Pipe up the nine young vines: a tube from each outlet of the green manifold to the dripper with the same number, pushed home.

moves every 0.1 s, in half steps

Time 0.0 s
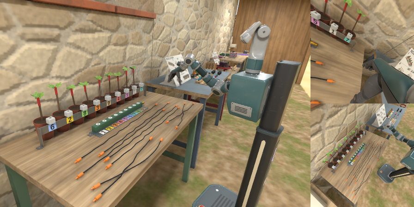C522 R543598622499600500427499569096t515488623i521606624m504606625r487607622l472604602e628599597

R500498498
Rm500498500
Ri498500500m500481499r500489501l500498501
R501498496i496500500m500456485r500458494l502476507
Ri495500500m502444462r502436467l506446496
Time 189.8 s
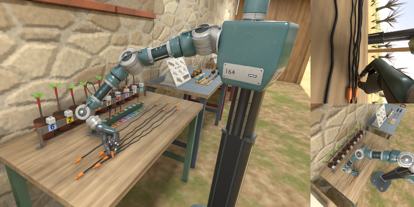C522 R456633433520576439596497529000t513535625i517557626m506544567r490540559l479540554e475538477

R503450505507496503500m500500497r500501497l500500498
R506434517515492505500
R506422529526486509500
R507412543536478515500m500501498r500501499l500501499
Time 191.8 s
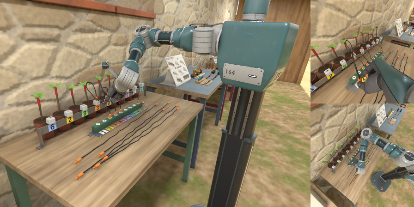C522 R443584468440580505509500600001t513535625i516557626m506545563r490543556l478542551e487511509

R486504501500478510500
hold
R500500500500496502500
hold
hold
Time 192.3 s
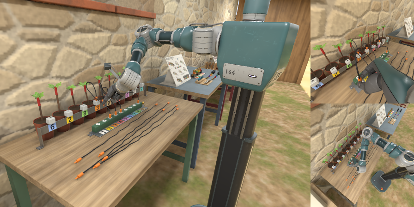C522 R441585468437578499498500600001t513535625i516557626m506545563r490543556l478542551e489511511

hold
B495499500
B487496500
B476493500
B466490500
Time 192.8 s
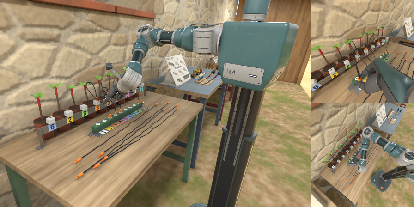C522 R442585470437578499498500600001t513535625i516557626m506545563r490543556l478542551e491511516

B457488500
B450486500
B445484500
B441483501
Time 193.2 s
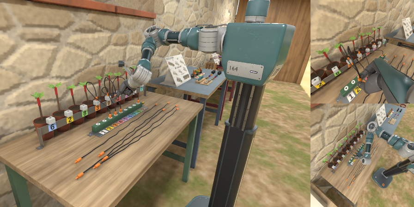C522 R452585487437578499499500600001t513535625i516557626m506545563r490543556l478542551e501511534

B438482501
B436481501
B435481500
B437482500
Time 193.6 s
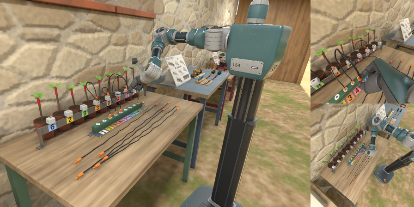C522 R466585514437577499498500600001t513535625i516557626m506545563r490543556l478542551e514511558

B440483500
B445484500
B451486501
B459488501
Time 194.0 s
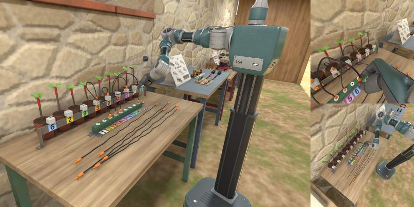C522 R477585534437577499498500600001t513535625i516557626m506545563r490543556l478542551e525511579

B467491500
B476493500
B486496500
hold
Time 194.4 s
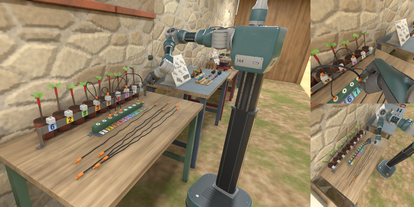C522 R483585545437577499498500600001t513535625i516557626m506545563r490543556l478542551e530511589

hold
hold
hold
hold
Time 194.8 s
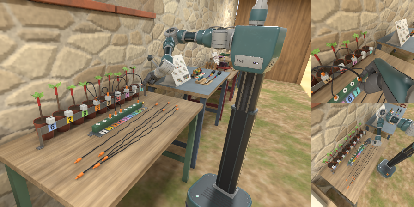C522 R483585545437578499498500600001t513535625i516557626m506545563r490543556l478542551e530511589

hold
hold
hold
hold
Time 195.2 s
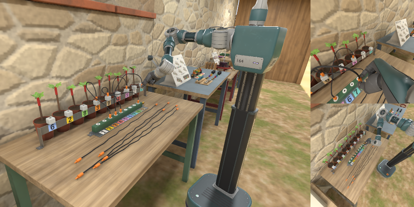C522 R483585545437578499498500600001t513535625i516557626m506545563r490543556l478542551e530511589

hold
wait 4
R493502506
R479506515
R459510527
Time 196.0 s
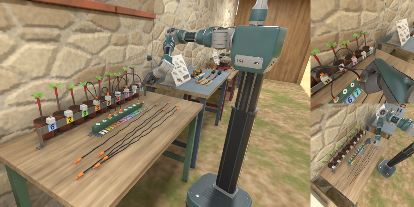C522 R482585546437578499498500600001t513535625i516557626m506545563r490543556l478542551e531511589

R442514537
R431518543
R426520546
R424520547
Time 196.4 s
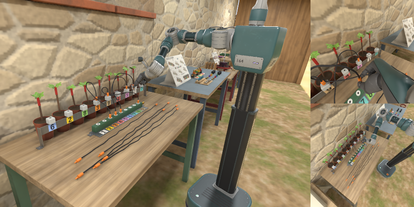C522 R467590555437578499498500600001t513535625i516557626m506545563r490543556l478542551e531511590

R424518547
R427518544
R436516538
R453512528t502516495
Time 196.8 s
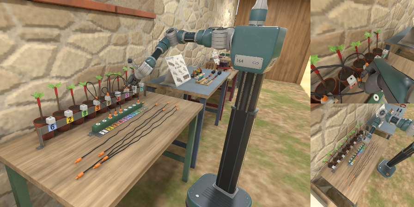C522 R451594564437578499498500600001t513535625i516557626m506545563r490543556l478542551e529511588

R469506519
R488502509500502500500
hold
hold
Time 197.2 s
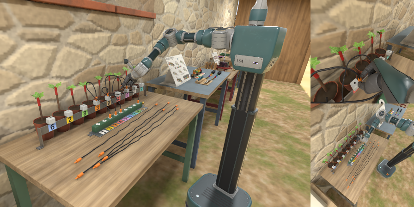C522 R446595567437578499499500600001t512535625i516557626m506545563r490543556l478542551e528512586

hold
hold
hold
R486506501500500508500
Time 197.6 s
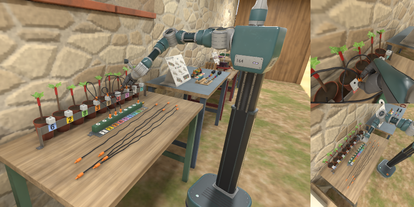C522 R446595567437577499499500600001t512535625i516557626m506545563r490543556l478542551e528512586

R469512500499500513500t504516495
R469514500500500512500
R480508500500500508500
R494506499
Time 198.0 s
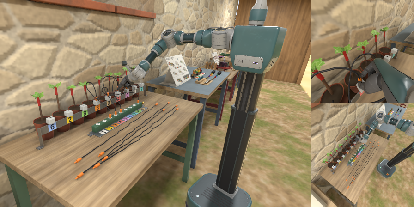C522 R440598566431573499499500600001t512535625i516557626m506545563r490543556l478542551e525514582

R500504502
R504506499
R504506499
R504506499
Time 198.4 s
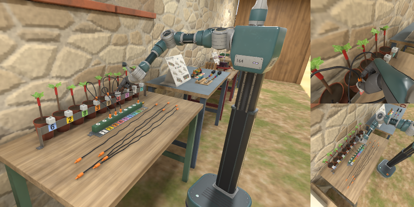C522 R440599566431573499499501600001t512535625i516557626m506545563r490543556l478542551e524515581

R502504502
hold
hold
hold
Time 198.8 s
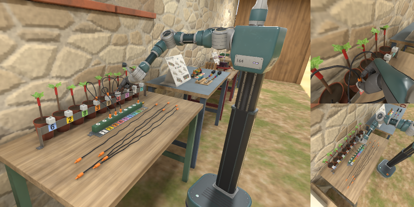C522 R440600567431573499499501600001t512535625i516557626m506545563r490543556l478542551e524515581

hold
R504500501t505520493i504481492
R504502501t506529488i506472487r500500501l501499501
R506506501t506532486i505469484
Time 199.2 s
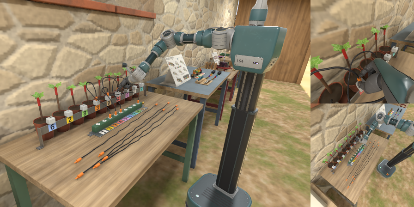C522 R440600567431572499499501600000t512536625i518556626m506545563r490543556l478542551e524515581

R506508501
R506512501r500500499l500500499
R504514501t507532486
R504514499
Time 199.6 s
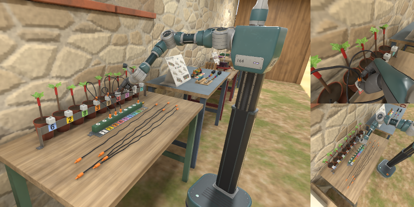C522 R441601567431572499499501600000t513535625i517556626m506545563r490543556l478541551e524515580

hold
R502504500
R500498498
R500496498
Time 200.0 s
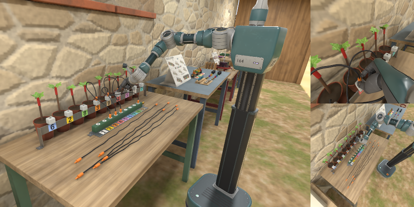C522 R440601567431572499499501600000t513535625i516556626m506545563r490543556l478541551e524515580

hold
hold
hold
R502498500t504525490i504477489
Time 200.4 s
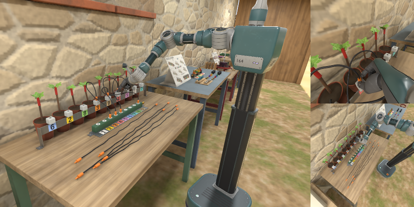C522 R440601567431573499499501600000t513535625i516556626m506545563r490543556l478541551e524515581

R502496500500500498500t501509498i501492498
R502496500501500496500t500499500i500501500
R502494500500500492500t500499500
R498486500501500475500t501498500i500501500
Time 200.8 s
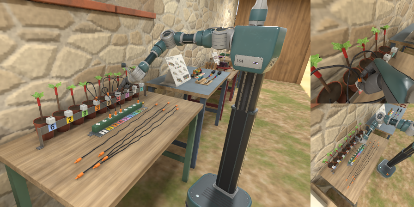C522 R440601567435576499499500600004t512533625i516558626m506545563r490543556l478541551e524515581

R494480501501500455500t501498500i500502500
R490474502501500438500t501495499i499506499m500500502r500499502l500499501e480490473
R490476500500500431500t502495499i499507499m500501504
R489480496500500433500t502497499i499505499m500499505r500499505l500499504
